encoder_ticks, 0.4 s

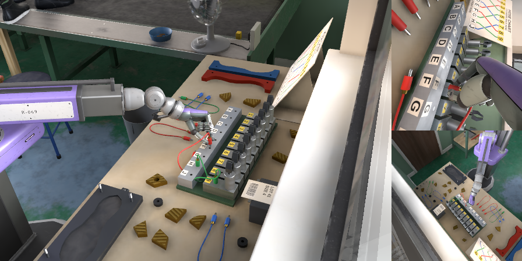R joints -32 85 103 -22 -33 -34, 708 348 85, 63 -35 -70, 46 89 -3, 0, tips 19 42 122, 15 66 123, 7 33 72, -8 29 65, -17 31 58. Torso joints 590. Base. Camera 1142 -647 962, -34 71 -61, 92 40 -4
1678,3015,103,1799,1677,1659,0,19,42,122,15,66,123,7,33,72,-8,29,65,-17,31,58,590,0,0,2048

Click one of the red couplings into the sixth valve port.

1669,3003,104,1739,1684,1692,0,19,51,118,16,60,122,7,33,72,-9,30,64,-16,31,58,590,0,0,2048
